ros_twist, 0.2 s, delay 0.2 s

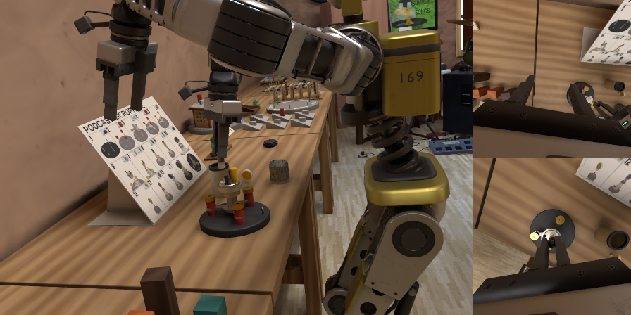R 349 111 995, 15 13 -98, 65 -76 0, 14. L 446 320 1147, 33 -5 -94, -14 -99 0, 67. Base. Camera 29 1023 1256, 28 -92 -28, -96 -26 -13

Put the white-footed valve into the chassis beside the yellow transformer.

right_twist: {linear: {x: 0.000, y: -0.002, z: -0.060}, angular: {x: 0.00, y: 0.00, z: 0.00}}
right_gripper: {position: 0.000}
left_twist: {linear: {x: 0.000, y: 0.000, z: 0.000}, angular: {x: 0.00, y: 0.00, z: 0.00}}
left_gripper: {position: 0.067}
cmd_vel: {linear: {x: 0.000, y: 0.000}, angular: {z: 0.00}}
